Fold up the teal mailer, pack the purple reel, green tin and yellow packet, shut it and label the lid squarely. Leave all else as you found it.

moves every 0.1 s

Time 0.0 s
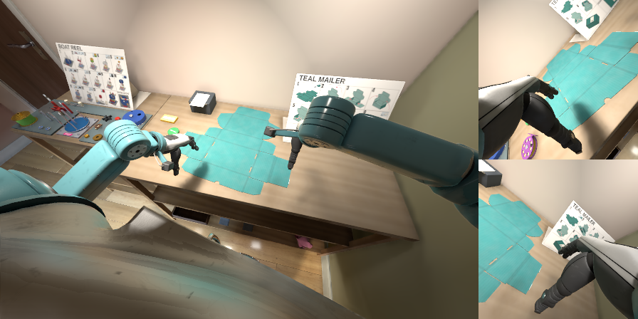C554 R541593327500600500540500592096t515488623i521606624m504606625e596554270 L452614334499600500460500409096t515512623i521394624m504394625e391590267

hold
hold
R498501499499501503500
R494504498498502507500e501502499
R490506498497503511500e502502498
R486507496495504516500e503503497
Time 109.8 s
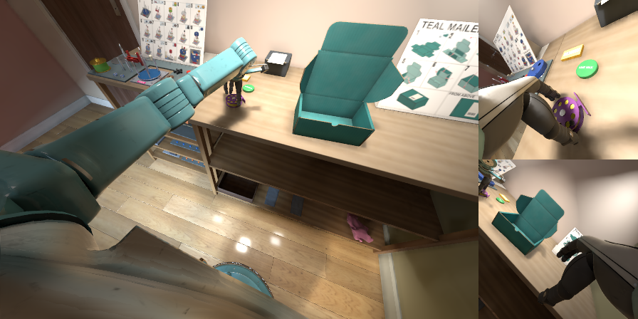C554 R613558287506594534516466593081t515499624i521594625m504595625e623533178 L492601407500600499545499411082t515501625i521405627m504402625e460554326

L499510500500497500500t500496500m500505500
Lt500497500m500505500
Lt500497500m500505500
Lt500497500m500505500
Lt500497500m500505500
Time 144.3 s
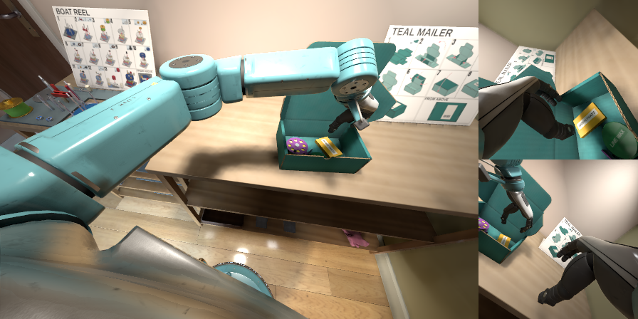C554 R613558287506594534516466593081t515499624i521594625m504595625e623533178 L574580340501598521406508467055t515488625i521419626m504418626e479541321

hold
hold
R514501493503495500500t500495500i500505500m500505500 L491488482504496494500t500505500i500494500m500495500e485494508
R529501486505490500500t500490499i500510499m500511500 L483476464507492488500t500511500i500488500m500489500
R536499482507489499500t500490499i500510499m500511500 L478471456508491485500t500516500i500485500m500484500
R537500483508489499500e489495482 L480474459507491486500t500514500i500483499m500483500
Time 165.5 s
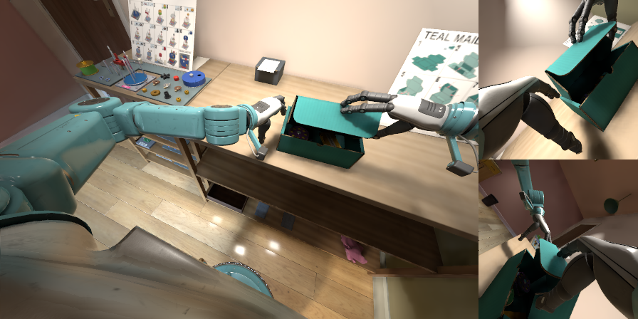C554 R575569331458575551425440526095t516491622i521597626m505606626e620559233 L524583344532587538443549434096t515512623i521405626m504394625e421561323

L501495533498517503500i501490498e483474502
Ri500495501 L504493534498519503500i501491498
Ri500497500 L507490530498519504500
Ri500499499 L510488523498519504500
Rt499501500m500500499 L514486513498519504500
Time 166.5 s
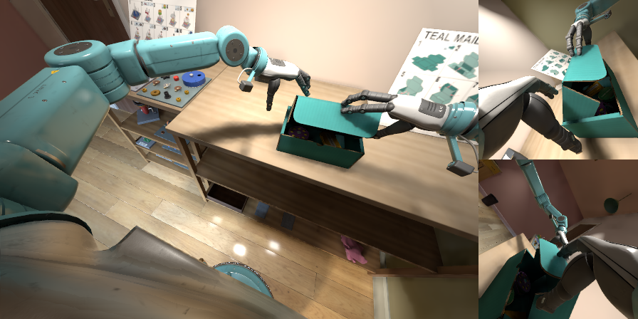C554 R575569331458575551425440526095t515492622i521597626m504606625e620559233 L537572360533594507407534485096t515512623i522394624m504394625e432539329

Rt500501500i500499500 L525502501499518505500
Rm500500501 L522506502499517504500
L515510500499512504500
Ri500497501 L507514497500506504500
R501500497498503497500 L501512496
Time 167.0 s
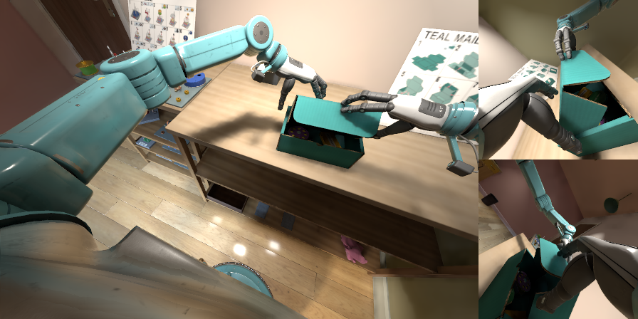C554 R575569331458575551425440526096t515492622i521599626m504607625e620559233 L546576360526597497404526508096t515512623i522394624m504394625e450542329

R502497489496509493500t501501501i499496501
R502494483495514490500i499495501 L499503499i500501500
R502493481494515489500
R499495479495513491500t500497501 Li500502501
R496499476496510493500t499495500 L500501500500501501500
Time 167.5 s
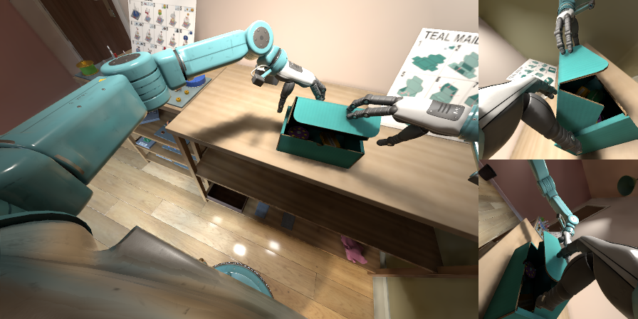C554 R577567323482584551424455547094t516492623i520595627m504606626e626548222 L546578359526597498404526508096t515512623i521392623m504394625e449543329

R493505473497506496500i501507499 L500501500
R492513473499503498500i501510498e504493476 Li501504501
R495519484i501509498 Li501504501
R500520501i500505498
R505518516i500503499
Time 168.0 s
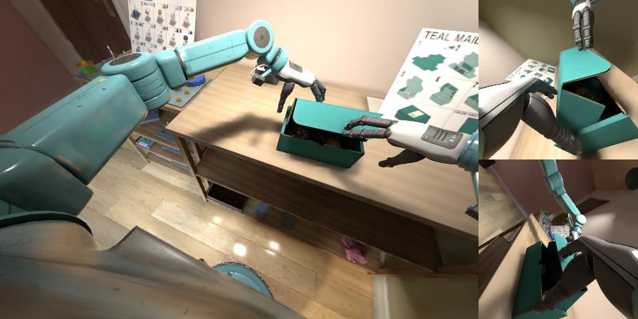C554 R574574313489585551425459552096t515488623i521604625m504607625e628546213 L546578359525597498404525509096t515512623i521394624m504394625e450543329

R509516525 L500501500500500500500i501503501
R508512522
R504506512i500501500 L500501500i501504501
hold
Rm498500499 Li501504501
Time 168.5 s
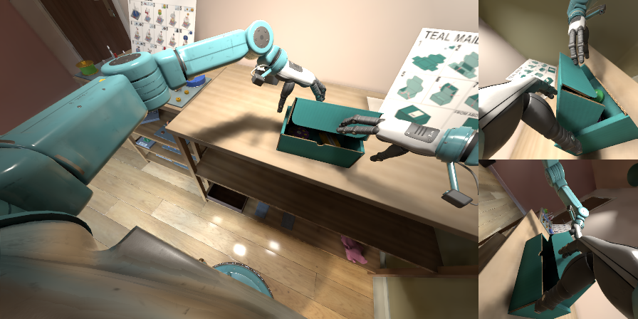C554 R577578321488586550425459552096t515488623i521606624m505606625e626549219 L546578359526597498404526508096t515512623i521394624m504394625e449543329

Li501505501
R501500501 Li501507502
Rm497501500 Li501508502
Li501510503
Rm497500501 Li501511503
Li502512503
Li502513503
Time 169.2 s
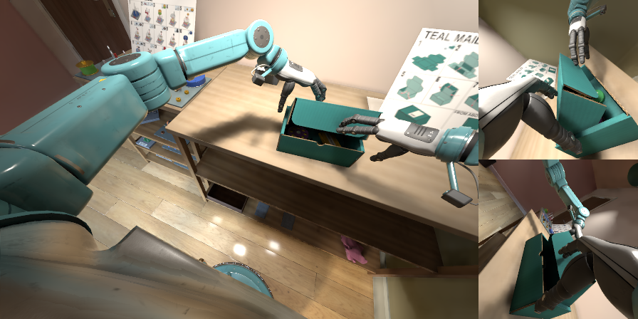C554 R577578321488586550425459552096t515488623i521606624m504607625e626549219 L546577359526597498404526508096t515512623i520398625m504394625e449543329

hold
hold
hold
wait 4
R501505499 L498505496500500504500
R500511497500500500500 L497507493501500508500
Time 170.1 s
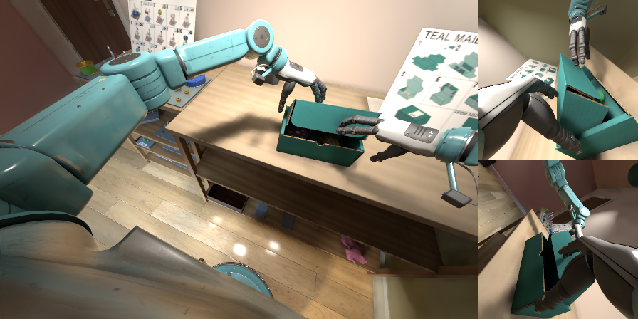C554 R577579321488586550425459552096t515488623i521606624m504606625e626550219 L546577359526597498404526508096t515512623i521401626m504394625e449543329

R500514496m498501500 L497508492501500509500
R500513496500500500500 L497509493501500508500
R499512495 L497509493500501508500e503492499
R499510495 L497509494500501508500
R499506497
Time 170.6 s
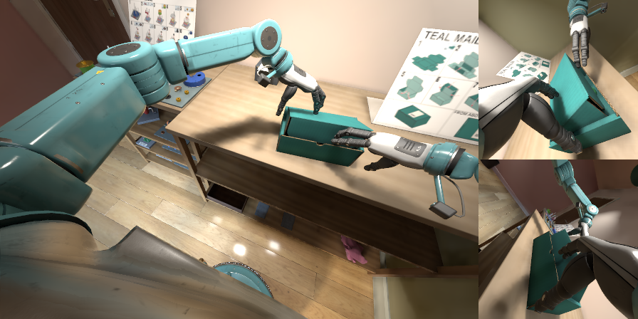C554 R576586318488586550424459551096t515488623i521606624m504605626e626552217 L545580356513599499401513506096t515512623i520401626m504394625e451539329

Rm498503499
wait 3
Rm498504499 Li503509502
hold
Rm498505499
Li502510502
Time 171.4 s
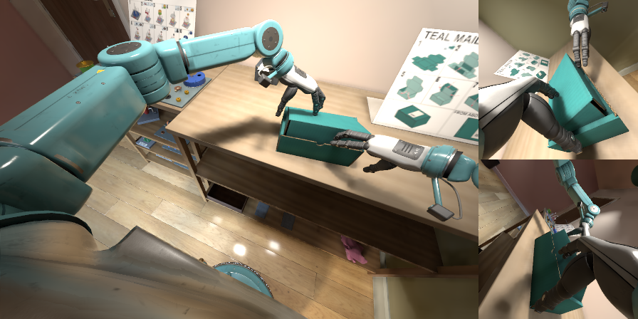C554 R576587318488586550424460551096t515488623i521606624m504605625e626552216 L544580356512599499401512506096t515512623i521401626m504394625e451539329

hold
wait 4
Rm499504500
Li502509502
Rm498504500
Li503507501
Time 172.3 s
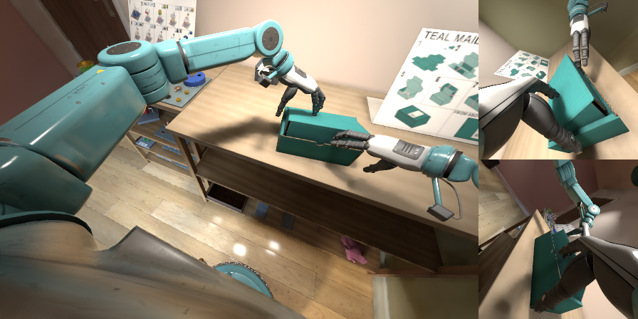C554 R576587318488586550424459551096t515488623i521606624m505606626e626552216 L544580355512599499401512506096t515512623i521403627m504394625e451539330

R503496496499503503500 L497507498500500503500
R506493489497508508500 L495511495500498504500i503506501
R508490483496511510500 L495513494501498505500i502508502
R508489482495511511500 L496513495501498506500i501508501
R507490482495510511500m500499500 L499511498500499506500i500506501
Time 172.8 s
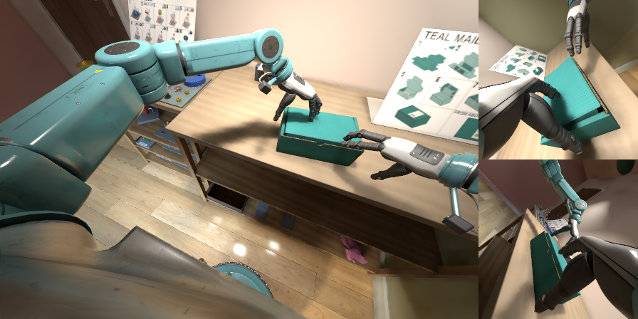C554 R579584311483587547437454562096t515488623i521606624m502610625e627549208 L543584354507600500400507503096t515512623i523405627m504394625e450538330

R507490482495510510500m501497500 L500509499500500505500
R507490482495510510500m502497500 L500507499500500504500i499504501
R506490483496510510500
R504494488497507508500 L499507500i499503500
R502498495 Li499501500m500500501
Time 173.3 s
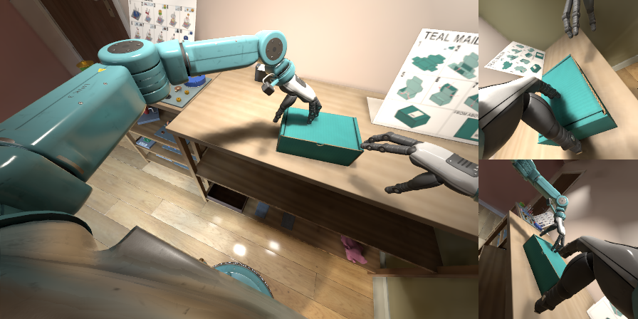C554 R582579303476586544457450575096t515488623i521606624m504607625e628544197 L543585353504600500400504502096t515512623i522406627m504394625e452538330

Li499501500
R500500501 Li498501501
hold
Li498498499
Li499496498
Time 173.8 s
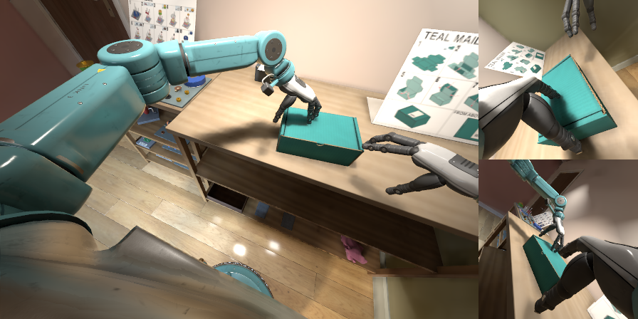C554 R582579302475586544458450575096t515488623i521606624m504607625e628544196 L543585353505600500400505503096t515512623i521406628m504393625e451538330

Li499494498
Li500491497
Li500489496
Li500488496m501501501
Li500488496
Li501492497
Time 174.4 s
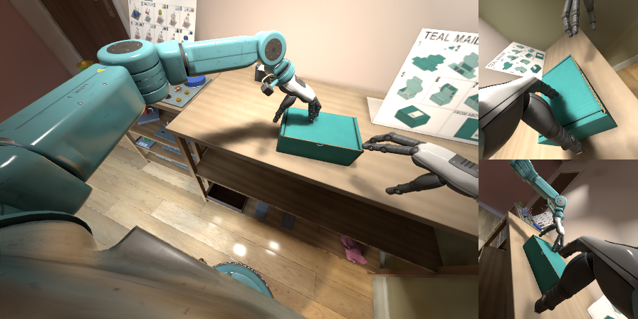C554 R582579302475586544458450575096t515488623i521606624m504607625e628544196 L543585353505600500400505503096t515512623i520397625m504393625e451538330

Li501496499
hold
Li500499500
hold
hold
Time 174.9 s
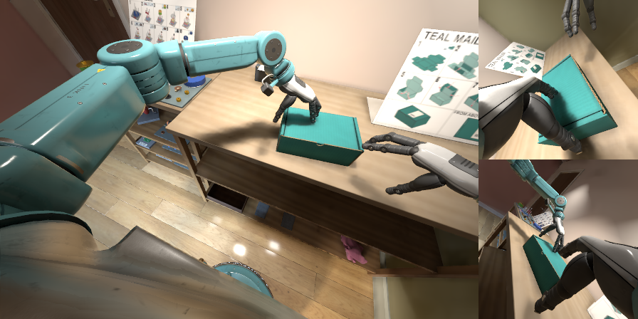C554 R582579302475586544458450575096t515488623i521606624m504607625e628544196 L543585353505600500400505503096t515512623i521395624m504393625e451538330

hold
hold
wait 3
R513492495498508500500 L495497504500499501500t500492502i500503501m500504501
R524484489496515499500 L490487510501498498500t500486502i500508501m500509501
R528479485495518499500 L481479519502495493500t500484501i500511500m500513500
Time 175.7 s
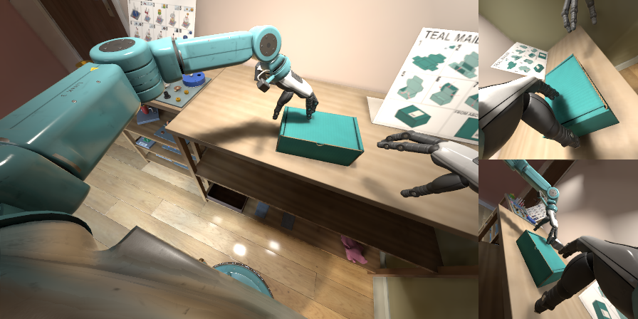C554 R588574299482588544468453582096t515488623i521606624m504607625e627541192 L540582356508600502400508501087t515502625i521402627m504399626e448538330

R528479485495518499500 L473477526504493489500t500488500m500510499e462497500
R528479487495519499500 L468479531504492486500t500490499i500505498m500511499e457500498
R528479487495519499500 L467480532504492485500t500489500i500507499m500512500
R528480486495519500500 L467480531504492485500t500486500i500512500m500512500
R528480486495518500500 L467481531505492485500t500487500i500513500m500512500
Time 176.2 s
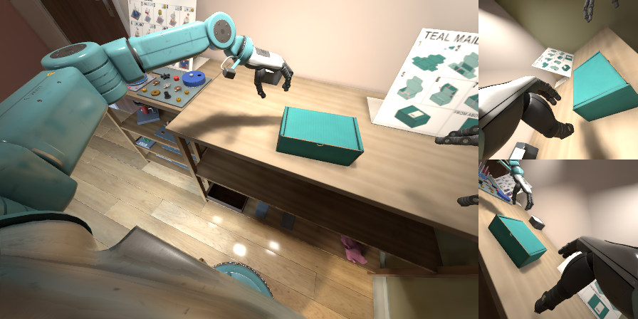C554 R604563292497592539498461592096t515488623i521606624m504607625e624536181 L524570372532594512406533488051t515484625i521417625m504418625e428539328

R529480487495518499500 L467481531505492485500t500490500i500512500m500512500
R527481488496517499500 L467481532505491485500t500498500i500512500m500511500
R516488492497511499500 L468481532505491485500t500499500i500505500m500505500
R506496497 L470482529504492486500t500498500i500505500m500504500e481509492
L481489519502495491500t500495499m500501500e489504495
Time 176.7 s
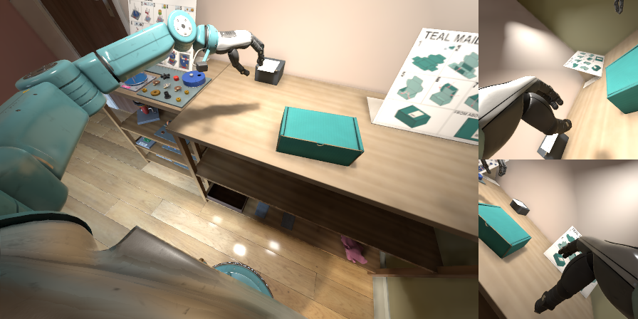C554 R613557287506594534516466593096t515488623i521606624m504607625e623534179 L508560388552581526421557479033t515477624i521430625m505430625e415545324

Lt500499500m500502500
Lt500497500i500502500
Lt500501500i501500500
hold
L500500500t500501500i500499500
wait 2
R500500501
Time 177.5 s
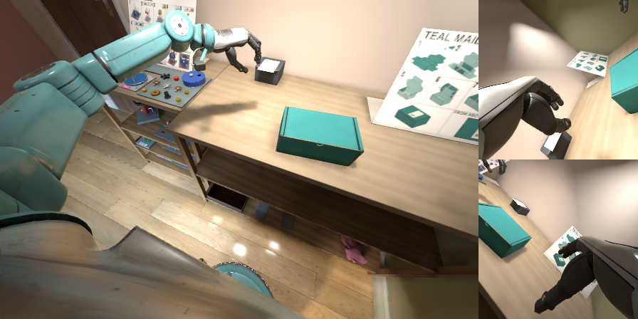C554 R613557287506594534516466593096t515488623i521606624m504607625e623534179 L508560389553581526422558478030t515476624i521431625m505431625e414545324

hold
hold
hold
B501501500
B509503500
B524506500
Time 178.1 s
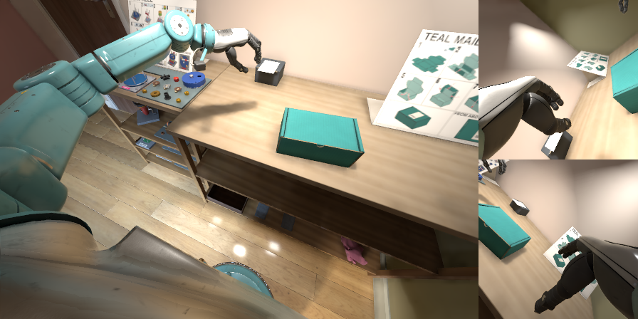C554 R613557288506594534516465593096t515488623i521606624m504607625e624534179 L508559389553581526422558479030t515476624i521431625m505431625e414545323

L500502502500500500500 B538509500
B547511500
L500501501 B548512500
B541510500
B528507500
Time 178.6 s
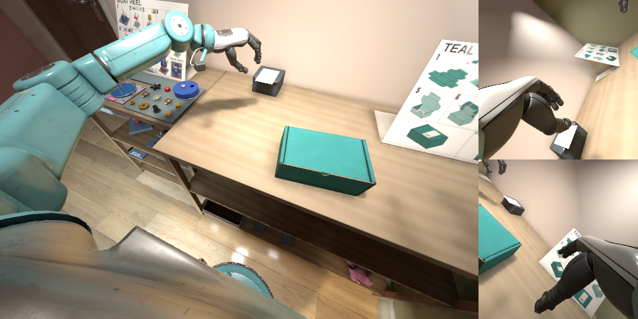C554 R613557287506594533516466593096t515488623i521606624m504607625e623534177 L508560389553581526422558478030t515476624i521431625m505431625e413545321

B512503500
R499499497
hold
hold
hold
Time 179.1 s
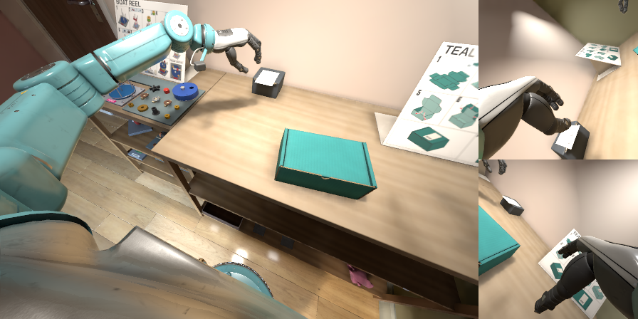C554 R613557287506594534516466593096t515488623i521606624m504607625e623534179 L508560389553581526422558479030t515476624i521431625m505431625e414545324

hold
hold
L505511506502497494500
L509523512503494489500
L511529514504493487500
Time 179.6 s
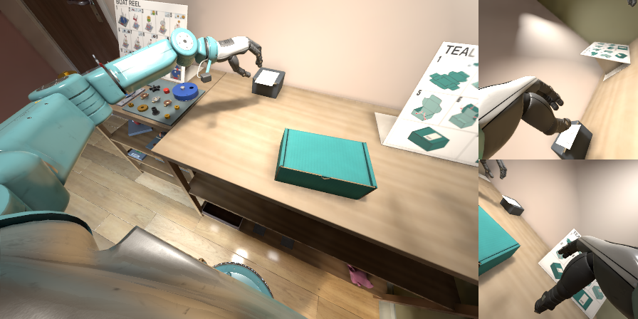C554 R613557287506594534516466593096t515488623i521606624m504607625e624534179 L510564392558576530427565477030t515476624i521431625m505431625e415551323

L511527514505493486500
L511528514504492486500
L511529515504492486500
L511528515505492487500
L510528515505492487500
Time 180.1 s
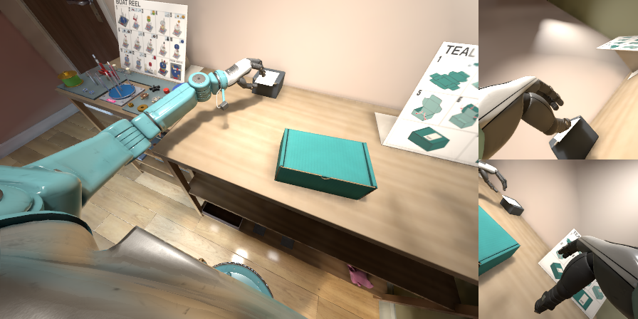C554 R613557287506594534516466593096t515488623i521606624m504607625e624534179 L517579401570555546451583475030t515476624i521431625m505431625e427575318

L510528515504492487500
L509527513504493487500
L507517508503495492500
L503506503
hold
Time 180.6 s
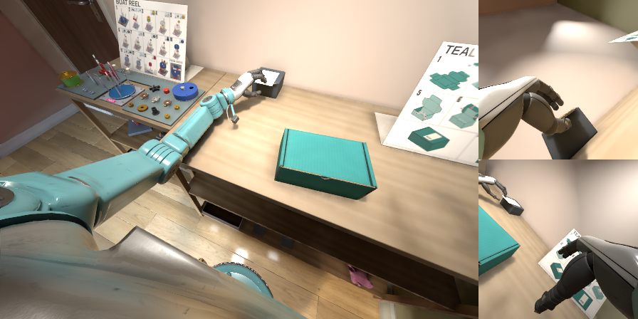C554 R613557287506594534516466593096t515488623i521606624m504607625e624534179 L520588405573542554466591475030t515476624i521431625m505431625e446586311

hold
hold
L500500500
L500500499
hold
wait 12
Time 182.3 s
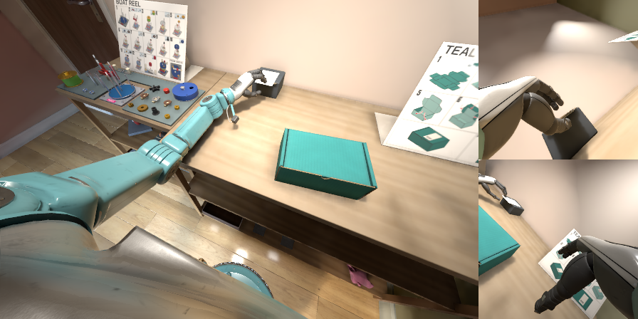C554 R613557287506594534516466593096t515488623i521606624m504607625e624534179 L520588405573542554466591475030t515476624i521431625m505431625e446586311

L503500507t500496500i500504500m500504500
L507500515t500495500i500505500m500505500
L509500519i500505500m500505500
L509500517t500496500i500505500m500505500
L505500510t500496500i500505500m500505500
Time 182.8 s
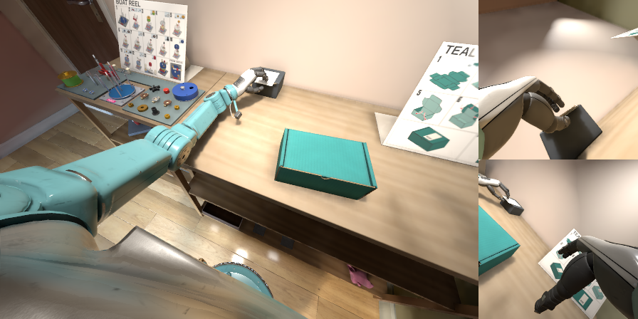C554 R613557287506594534516466593096t515488623i521606624m504607625e623534179 L523588411573542554466591475020t515471624i521436625m505436625e455577317

L502500504i500505500m500505500
Lt500496500i500505500m500505500
Lt500496500i500505500m500505500
Lt500496500i500506500m500505500
Lt500496500i500506500m500505500
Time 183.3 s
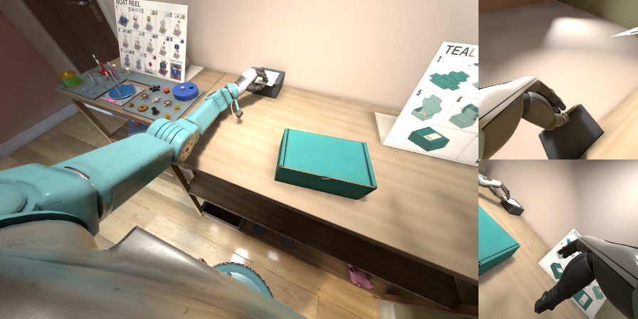C554 R613557287506594534516466593096t515488623i521606624m504607625e624534179 L524588413573542554466591475006t516465624i521444626m505444625e457574318

Lt500496500i500506500m500505500
Lt500496500
Lt500499499m500501499
L500499500499500500500t500495498i500504498m500501499
L500492502493500503500t501491497i500506497m500502498
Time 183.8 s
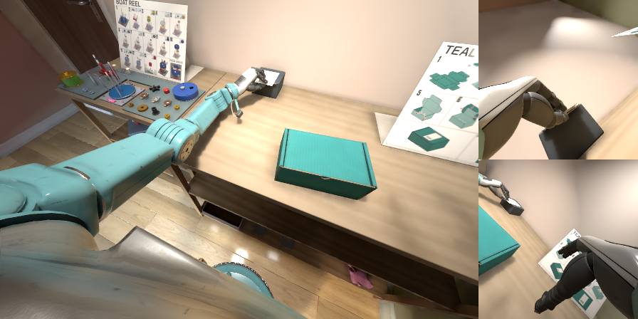C554 R613557287506594534516466593096t515488623i521606624m504607625e623534179 L524588413573543554466590475000t516463624i521449626m505448625e457575318

L501485503487501506500t501489497i499507497m500503499
L502481503484501507500m500503499e473486511
L503480503484500507500i499508497
L502479503486500506500
L501476503489500505500m500503498
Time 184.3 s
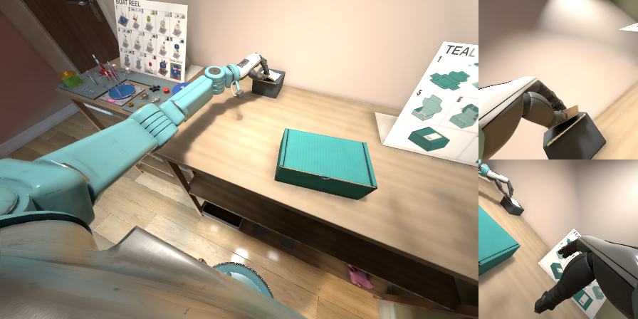C554 R613557287506594534516466593096t515488623i521606624m504607625e624534179 L525579414567563540456577454000t516460624i521449625m504449625e446567324

L500474502493500503500
L500472501
L500470500
L500472500
L500482500
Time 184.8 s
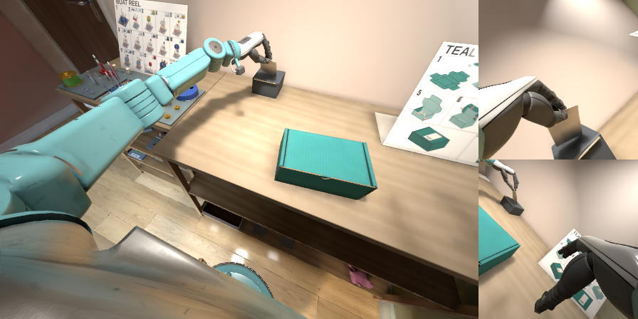C554 R613557287506594534516466593096t515488623i521606624m504607625e624534179 L525566414565567536454573449000t516460624i521449625m504449625e441555328

hold
hold
hold
hold
hold
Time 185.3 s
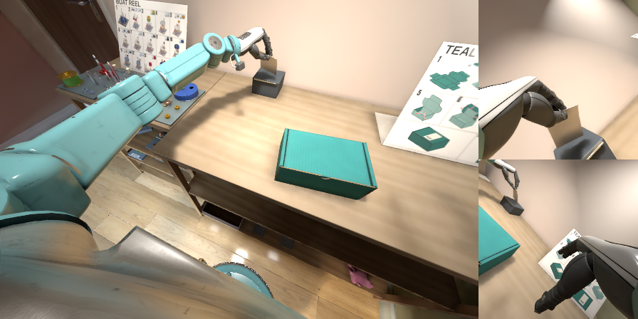C554 R613557287506594534516466593096t515488623i521606624m504607625e624534179 L524563415565567536454573449000t516460624i521449625m504449625e441554328

hold
R499497517497495500500 L511493486502501497500
R498494533494490499500 L523487472504503494500
R496493541493487499500 L528486467505503493500
R496492541493487499500 L528486466505504493500
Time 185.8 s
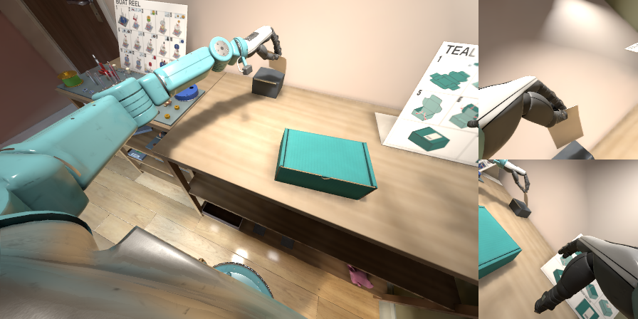C554 R612555298503596528504472596096t515488623i521606624m504607625e628537194 L532559405571560537458578454000t516460624i521449625m504449625e437554327

R496492540493487499500 L527485465505504492500
R496493537494488499500 L527487464505504492500e499495501
R497496523496493499500 L527486464505504493500e501495501
R499498508 L524486466504504493500
L515492478
